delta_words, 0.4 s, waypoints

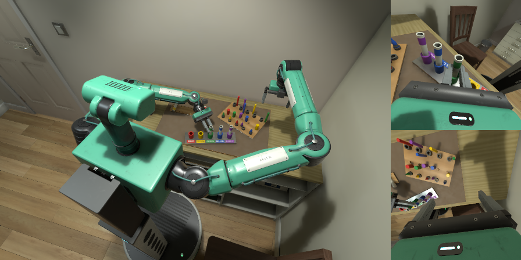R 393 762 733, -1 100 0, 96 1 -27, 110. L 73 956 713, 45 43 -78, -87 0 -50, 17. Base. Camera 1044, -1 80 60, 100 1 0

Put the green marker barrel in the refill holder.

R right 0 L right 1 down 1 tipaway 0 open 13 B500500500
